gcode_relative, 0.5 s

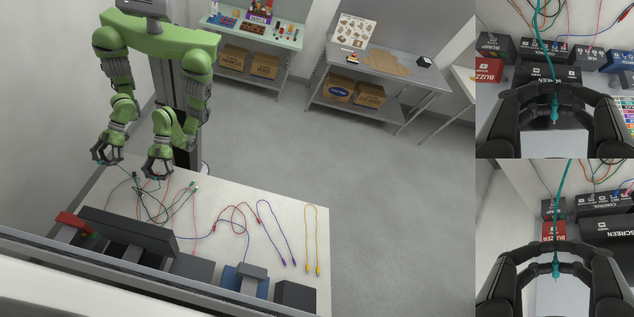R 518 -47 322, 75 -10 -65, 13 99 0, 0, tips 18 -4 130, 18 7 130, -18 11 129, -18 -10 129. L 520 178 317, 74 11 -66, -14 99 1, 0, tips 18 6 130, 18 -4 131, -18 -10 129, -18 11 129. Base. Camera 895 489 1124, -59 -2 -81, -22 96 14

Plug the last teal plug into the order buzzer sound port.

T1 G91 G1 X4.2 Y-22.7 Z-45.4 A1.4 B11.9 C2.1 S0.0
T1 M100 (index) 0.0 -0.8 -1.1
T2 G91 G1 X30.2 Y-47.3 Z-107.5 A-0.1 B16.5 C-1.8 S0.1
